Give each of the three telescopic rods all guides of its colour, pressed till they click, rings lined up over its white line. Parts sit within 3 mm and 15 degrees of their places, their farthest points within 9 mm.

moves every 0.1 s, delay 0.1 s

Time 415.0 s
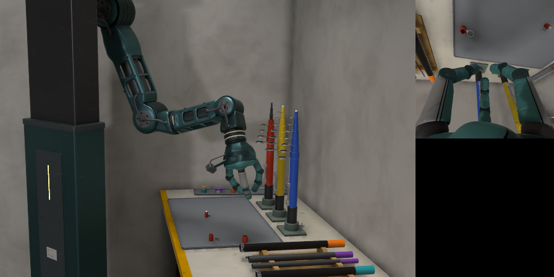C510 R527603618522594525496476597024t500479652i518510652m482510652e455553650

R497533477479463510500
R498534481482468509500
R499528489488480505500
R500521496495491501500
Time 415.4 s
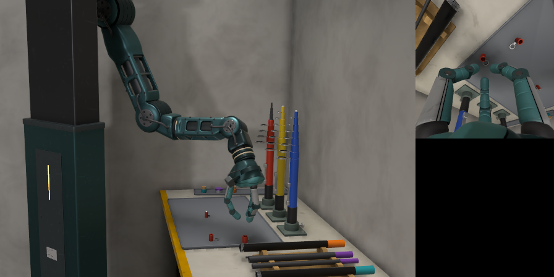C510 R525617607500600503450498587024t500479652i518510652m482510652e457552649

R501514501
R501507501
hold
hold
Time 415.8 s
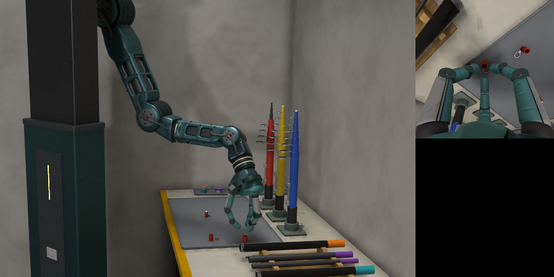C510 R525622607500600500446500584024t500479652i518510652m482510652e457552649

hold
R500504500
R500508500500501500500
R500514500
R500518501t500503500i498499500m502499500
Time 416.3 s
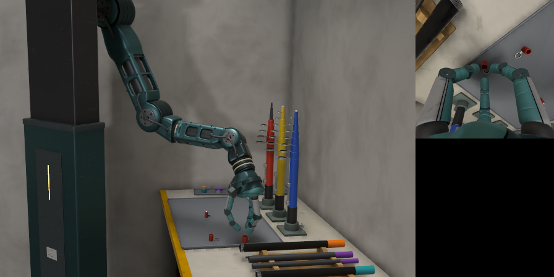C510 R525624607500600500447500585024t500479652i518510652m482510652e458552649

R500515500t500505500i496498500m504498500
R500510500t500505500
R500505500t500501500i499500500m501500500
Rt500504499i495497498m505497498
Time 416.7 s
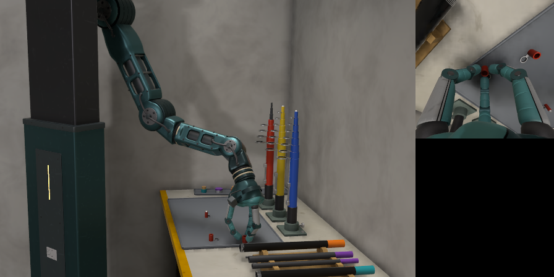C510 R525630607500600500447499585017t500484652i515509652m485509652e460551648

Rt500501500i498499500m502499500
Rt500502499i497498499m503498499
R500499500t500505498i494497497m506497497
R500494500t500508496i490494494m510494494
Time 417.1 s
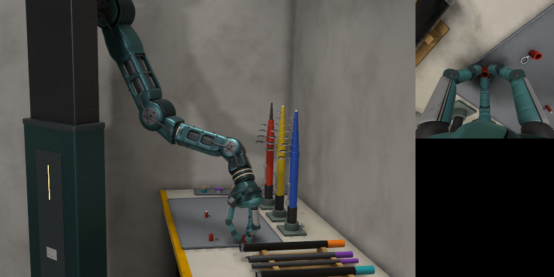C510 R525631607500600500447500585014t500485652i513508652m487508652e460551648

R500487500500502499500
R500475504503507498500
R501466509507514496500m508495496
R502463517513525492500
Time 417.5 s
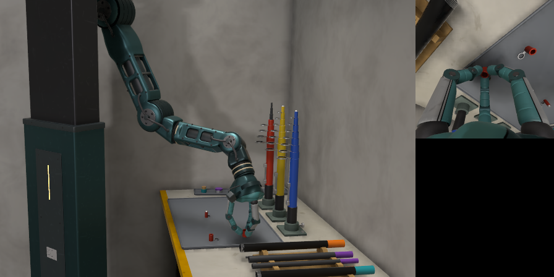C510 R526625607502600502451499587011t500486652i512507651m488507651e458552649

R502464523518534489500
R502467526520539489500
R503470526521539489500
R503473528521539488500
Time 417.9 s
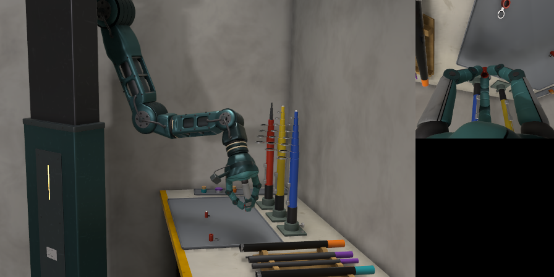C510 R527609617522596520494481598011t500486652i512507651m488507651e454554651

R503473528521540489500
R503473529522539490500
R503474529522538489500
R504475530522537490500
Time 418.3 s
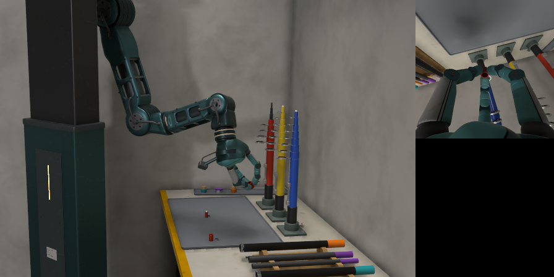C510 R529596629552581526541450576011t500486652i512507651m488507651e448556654

R504474529523537491500
R504474529523536491500
R505474528523535492500
R505473528524534494500
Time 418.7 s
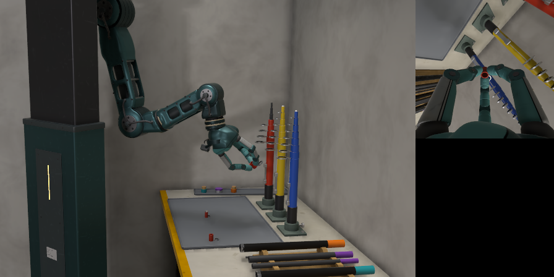C510 R531584642575565514561425524011t500486652i512507651m488507651e441558659

R505473528524534495500
R506472528525534496500
R507471527525532498500
R508471527526532500500
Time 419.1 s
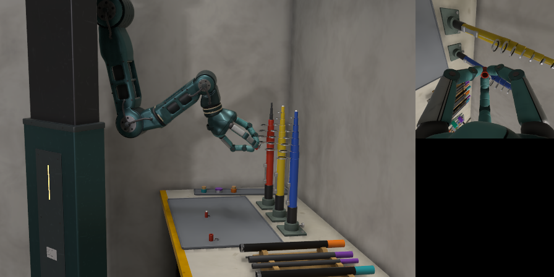C510 R534572654582557494552422466011t500486652i512507651m488507651e440559662

R509471527526532501500
R511470527527531503500
R512469527527531506500
R514468528527531509500
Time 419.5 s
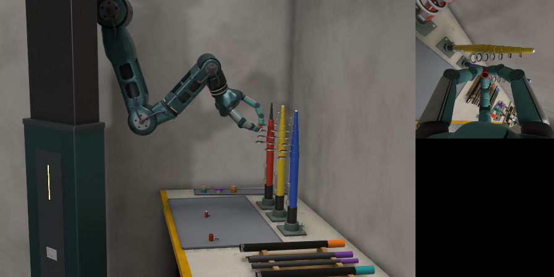C510 R537559666574564480526445420011t500486652i512507651m488507651e450557664

R515468528527530511500
R516468529526530514500
R516469530525530517500
R517472530523529521500
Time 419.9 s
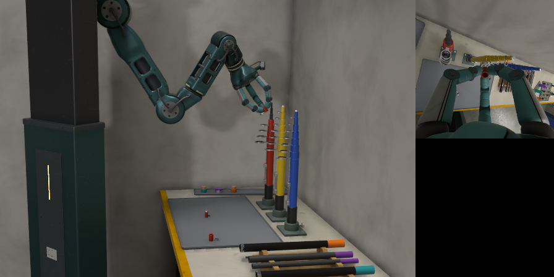C510 R543546678552583480489483402011t500486652i512507651m488507651e471547669

R517476530521528524500
R516486529517525524500
R514496526513520522500
R508504517508512514500
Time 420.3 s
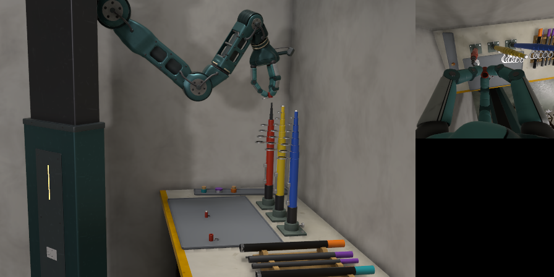C510 R550536692514599493452501412011t500486652i512507651m488507651e490529674

R503508507504505505500
R500508501501502501500
R499504499
hold
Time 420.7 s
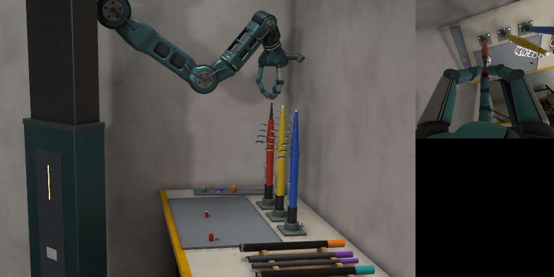C510 R552539697500600500442500419011t500486652i512507651m488507651e493525675

R500501500
hold
R500500500
R500500500t500505498i493496497m507495496
